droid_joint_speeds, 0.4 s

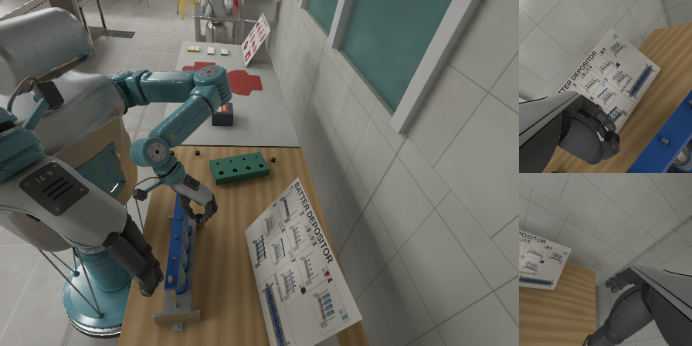R joints 120 31 -50 73 66 -114 32, 553 -249 542, 0 0 -100, 100 0 0, 96, tips 15 -12 123, 21 106 124, 4 106 125. L joints 115 15 -99 113 70 -97 118, 472 36 238, 0 0 -100, -94 -35 0, 14, tips 15 -32 124, 24 -60 125, 6 -61 126. Torso joints 262. Base. Camera 750 -346 856, -23 69 -69, 91 41 11

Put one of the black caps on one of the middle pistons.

[0.00, 0.00, 0.00, 0.00, 0.00, 0.00, 0.00, 0.00, 0.000, 0.000, 0.000, 0.000, 0.000, 0.000, 0.000, 0.000, 0.000, 0.01, -0.51, 0.15, -0.36, 0.13, -0.16, 0.10, 1.00, 0.000, 0.000, 0.000, 0.000, 0.000, 0.000, 0.000, 0.000, 0.000, 0.001, 0.000, 0.000, 0.000]
